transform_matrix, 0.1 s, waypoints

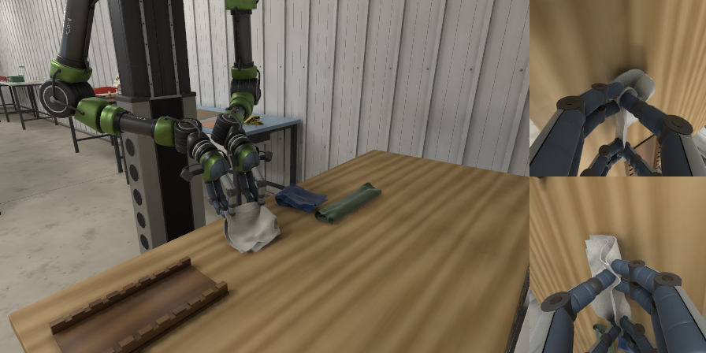R 401 -134 924, 49 -5 -87, -87 9 -49, 0, tips 0 -11 144, 12 1 144, -12 1 145. L 412 -42 924, 48 -12 -87, 84 -21 50, 0, tips 0 10 144, 12 -2 147, -12 -3 146. Base. Camera 974 -609 1279, -65 68 -34, 73 69 -1
right matrix: -0.100 -0.865 0.491 0.401 -0.995 0.088 -0.047 -0.134 -0.003 -0.494 -0.870 0.924; gripper: 0.000; thumb: 0.000 -0.011 0.144; index: 0.012 0.001 0.144; middle: -0.012 0.001 0.145
left matrix: 0.247 0.841 0.482 0.412 0.969 -0.213 -0.124 -0.042 -0.001 0.497 -0.868 0.924; gripper: 0.000; thumb: 0.000 0.010 0.144; index: 0.012 -0.002 0.147; middle: -0.012 -0.003 0.146
base: 0.000 0.000 0.000

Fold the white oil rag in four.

right matrix: -0.103 -0.867 0.488 0.387 -0.995 0.090 -0.050 -0.134 -0.001 -0.491 -0.871 0.912; thumb: 0.000 0.015 0.127; index: 0.012 -0.018 0.133; middle: -0.012 -0.019 0.133
left matrix: 0.245 0.842 0.480 0.399 0.970 -0.212 -0.121 -0.040 0.000 0.495 -0.869 0.910; thumb: 0.000 -0.018 0.127; index: 0.012 0.022 0.132; middle: -0.012 0.020 0.132
